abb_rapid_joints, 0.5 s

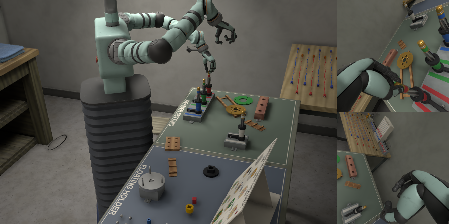R joints 83 90 -50 106 120 -100 70, 457 -334 1392, 0 0 -100, 100 0 0, 14, tips 14 21 91, 14 58 92, 5 36 62. L joints 68 52 -74 93 90 -50 20, 514 107 1079, 0 0 -100, -63 77 0, 5, tips 17 -30 104, 21 -48 106, 5 -47 105. Torso joints 427. Base. Camera -51 -1846 1952, 14 86 -49, 98 -18 -3
T_ROB_R: MoveAbsJ [82.9,89.7,-49.6,106.2,119.6,-99.9,69.9], vmax, fine, tool0;
T_ROB_R: g_MoveTo 14.0;
T_ROB_R: Set_thumb [14.3,20.7,90.8];
T_ROB_R: Set_index [14.3,58.1,92.0];
T_ROB_R: Set_middle [5.2,36.4,62.0];
T_ROB_L: MoveAbsJ [67.6,51.6,-74.1,93.5,90.2,-49.6,19.7], vmax, fine, tool0;
T_ROB_L: g_MoveTo 4.7;
T_ROB_L: Set_thumb [16.6,-30.3,104.5];
T_ROB_L: Set_index [20.7,-48.3,106.2];
T_ROB_L: Set_middle [4.6,-47.1,104.9];
Set_torso [427.0];
Set_base [0.0,0.0,0.0];

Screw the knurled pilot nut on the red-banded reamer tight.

T_ROB_R: MoveAbsJ [82.9,89.6,-49.6,106.2,119.6,-99.9,69.8], vmax, fine, tool0;
T_ROB_R: g_MoveTo 14.5;
T_ROB_R: Set_thumb [14.3,19.9,90.6];
T_ROB_R: Set_index [14.3,58.2,91.9];
T_ROB_R: Set_middle [5.2,36.4,62.1];
T_ROB_L: MoveAbsJ [67.6,51.6,-74.0,93.4,90.5,-49.7,19.6], vmax, fine, tool0;
T_ROB_L: g_MoveTo 6.7;
T_ROB_L: Set_thumb [16.6,-29.0,104.5];
T_ROB_L: Set_index [20.6,-50.1,106.4];
T_ROB_L: Set_middle [4.6,-48.7,105.1];
Set_base [0.1,0.0,0.0];
